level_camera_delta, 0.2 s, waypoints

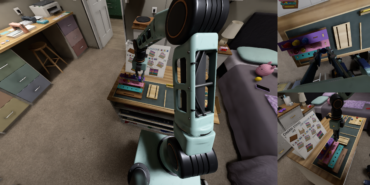R 8 559 511, 0 100 0, 97 0 -24, 22. Base. Camera 731, 0 83 56, 100 0 0

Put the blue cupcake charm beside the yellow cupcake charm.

R459514517500499500478 B500500500
